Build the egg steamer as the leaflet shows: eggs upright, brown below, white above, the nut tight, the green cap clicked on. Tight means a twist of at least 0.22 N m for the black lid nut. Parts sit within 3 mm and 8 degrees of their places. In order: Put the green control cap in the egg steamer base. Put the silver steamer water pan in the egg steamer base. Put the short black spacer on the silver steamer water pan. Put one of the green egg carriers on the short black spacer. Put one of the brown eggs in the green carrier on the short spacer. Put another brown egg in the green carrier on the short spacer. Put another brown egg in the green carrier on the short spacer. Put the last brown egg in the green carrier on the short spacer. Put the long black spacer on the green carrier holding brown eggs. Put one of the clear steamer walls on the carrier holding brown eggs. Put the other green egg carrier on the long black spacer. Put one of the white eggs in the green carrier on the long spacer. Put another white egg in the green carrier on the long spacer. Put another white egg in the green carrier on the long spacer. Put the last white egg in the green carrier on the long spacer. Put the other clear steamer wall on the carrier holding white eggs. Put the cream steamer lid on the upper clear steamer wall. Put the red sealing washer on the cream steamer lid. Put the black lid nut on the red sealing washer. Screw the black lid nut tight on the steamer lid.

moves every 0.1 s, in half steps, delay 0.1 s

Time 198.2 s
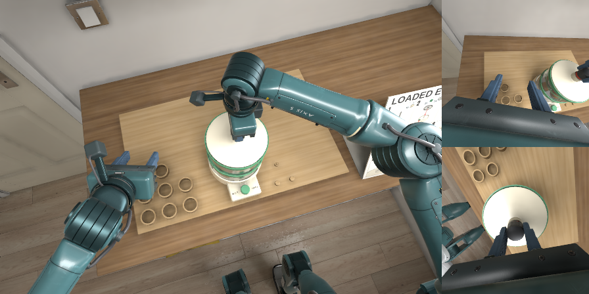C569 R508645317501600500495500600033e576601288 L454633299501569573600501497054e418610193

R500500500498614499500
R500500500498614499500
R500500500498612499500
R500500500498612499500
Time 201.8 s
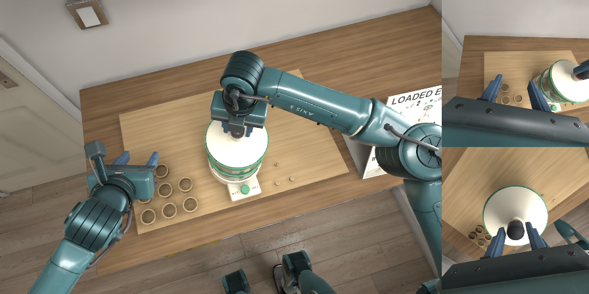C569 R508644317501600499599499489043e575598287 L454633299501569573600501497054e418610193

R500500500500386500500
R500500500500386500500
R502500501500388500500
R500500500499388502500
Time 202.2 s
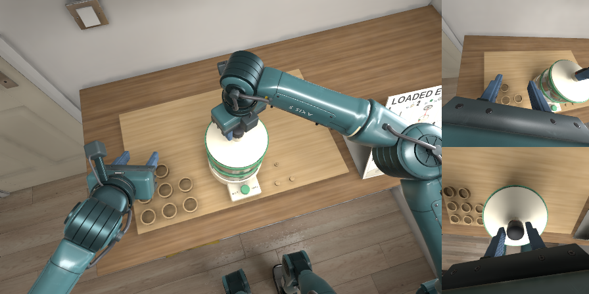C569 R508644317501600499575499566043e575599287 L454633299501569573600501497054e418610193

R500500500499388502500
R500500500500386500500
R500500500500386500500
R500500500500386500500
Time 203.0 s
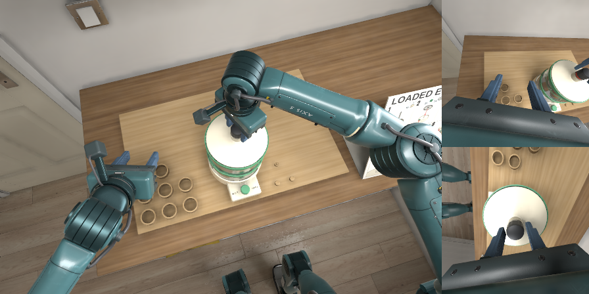C569 R508644317501600500429501571043e576602288 L454633299501569573600501497054e418610193

R498500499500386500500
R500500500500388500500
R500500500500388500500
R500500500500386500500
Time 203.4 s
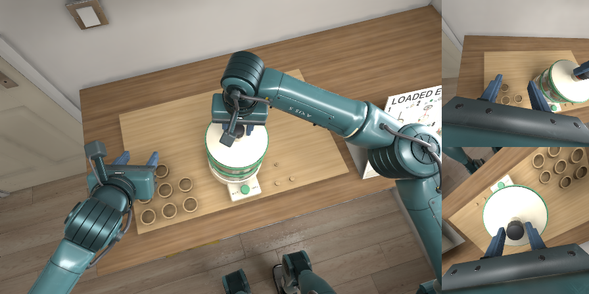C569 R508644317501600500400501496043e575603288 L454633299501569573600501497054e418610193

R500500500500386500500
R500500500500388500500
R500500500500412500500
R500500500500456500500
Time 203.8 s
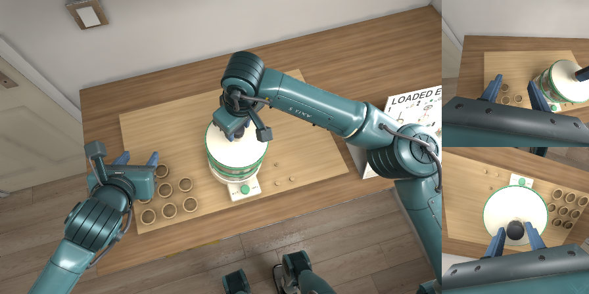C569 R508644317501600500434500425043e575604289 L454633299501569573600501497054e418610193

R500500500500488500500
hold
hold
R500500500500500500460
R500500500500500500460
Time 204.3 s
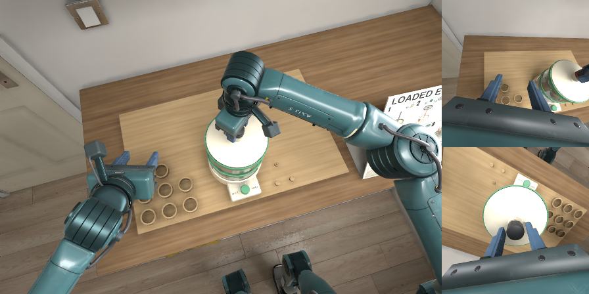C569 R508644317501600500443500418043e575604289 L454633299501569573600501497054e418610193

R500500500500500500460
R500500500500500500466
hold
hold
R500500500500524500500
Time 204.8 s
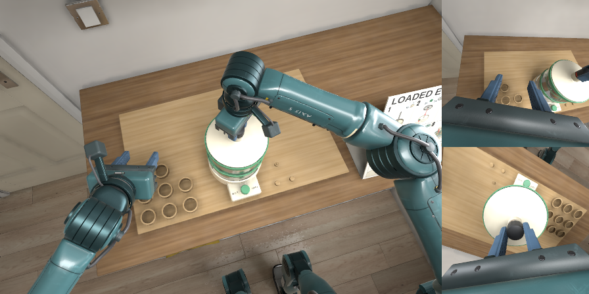C569 R508644317501600500443500418033e575604289 L454633299501569573600501497054e418610193

R500500500500568500500
R500500500500602500500
R500500500500612500500
R500500500500612500500
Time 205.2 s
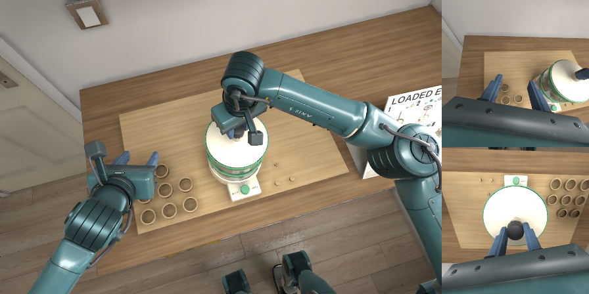C569 R508644317501600500409501458033e575604289 L454633299501569573600501497054e418610193

R500500500500614500500
R500500500500614500500
R500500500500614500500
R500500500500612500500
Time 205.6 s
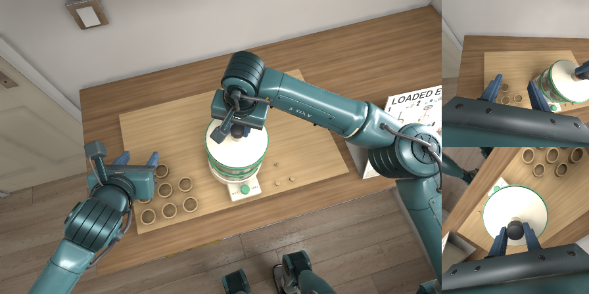C569 R508644317501600500407501537033e575603288 L454633299501569573600501497054e418610193

R500500500500612500500e499486497
R500500500500614500500
R500500500500614500500
R500500500500614500500
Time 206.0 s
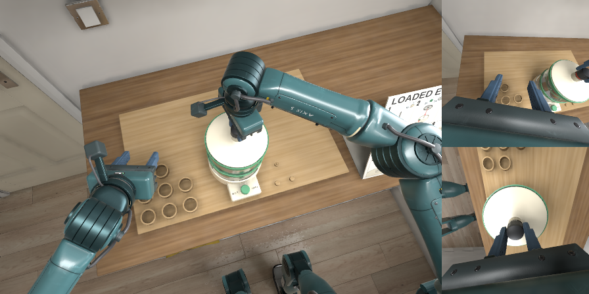C569 R508644317501600500464500593033e576601288 L454633299501569573600501497054e418610193

R500500500500614500500
R500500500500612500500
R500500500498612499500
R500500500498614499500
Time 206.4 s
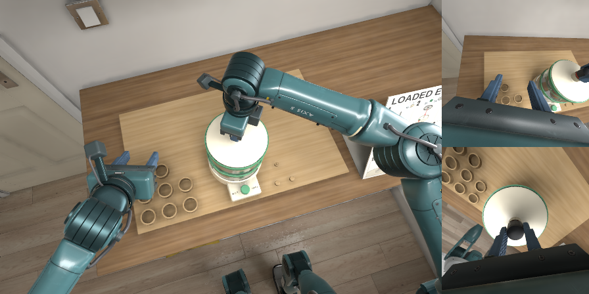C569 R508644317501600500544500590033e576600288 L454633299501569573600501497054e418610193

R500500500498614499500
R500500500498614499500
R500500500500614500500
R500500500500612500500
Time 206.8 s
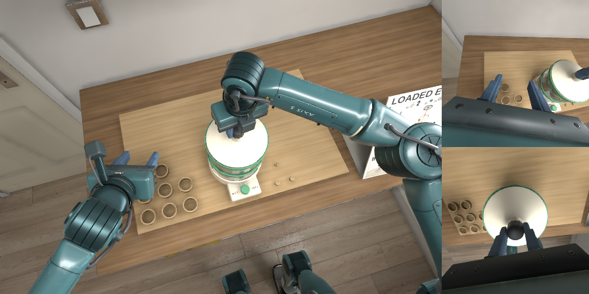C569 R508645317501600500596499528033e576599287 L454633299501569573600501497054e418610193

R500500500500612500500
R500500500500614500500
R500500500500614500500
R500500500498612499500
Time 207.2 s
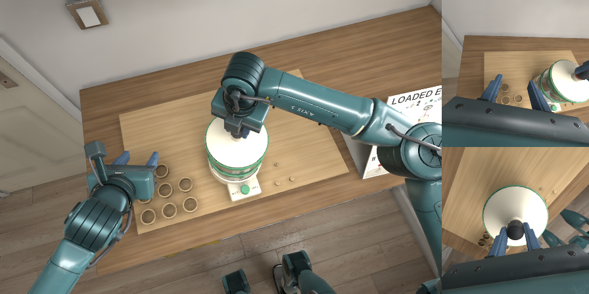C569 R508645317501600500586499449033e576597287 L454633299501569573600501497054e418610193

R500500500498612499500
R500500500500614500500
R500500500498614499500
R500500500498588499500
